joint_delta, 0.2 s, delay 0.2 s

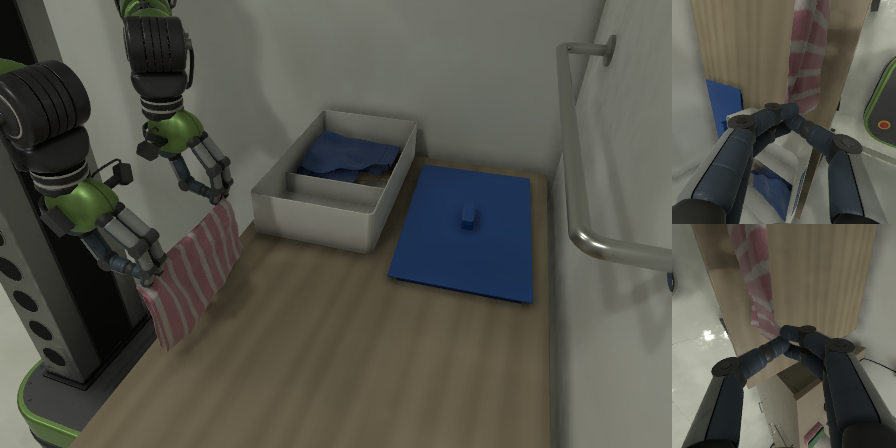R joints 10 -21 113 0 -99 -13, 391 -258 151, 56 4 -83, 83 2 56, 0, tips 0 -3 140, 12 5 144, -12 5 144. L joints -50 -4 99 6 -97 50, 380 -59 152, 56 -3 -83, -83 -2 -56, 0, tips 0 9 142, 12 7 142, -12 3 143. Torso joints 739. Base. Camera 785 -626 574, -28 76 -58, 94 34 -1

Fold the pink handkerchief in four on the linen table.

R498499504499500502500t500521487i500482490m500482490 L497499504496497503500t500476485i500518488m500519488 B500500500
